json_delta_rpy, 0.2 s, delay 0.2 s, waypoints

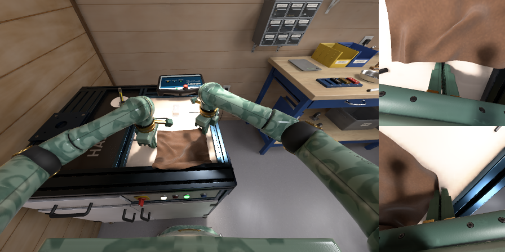R 515 -73 921, 0 0 -100, 80 -60 0, 2. L 445 159 913, 0 1 -100, -100 10 0, 4. Base. Head 0 49. Camera 139 0 1388, 66 0 -75, 0 -100 0

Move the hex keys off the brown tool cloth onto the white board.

{"right": {"position": {"x": 0.7, "y": -0.9, "z": 0.0}, "rotation": {"roll": 0.2, "pitch": 0.2, "yaw": 0.0}, "grip": 0.04}, "left": {"position": {"x": 0.0, "y": 12.0, "z": 2.0}, "rotation": {"roll": 0.0, "pitch": 0.0, "yaw": -5.1}, "grip": 0.00}, "base": {"forward": 0.2, "left": -0.1, "turn_left": 0.0}, "head": {"pan": 0.1, "tilt": 0.0}}
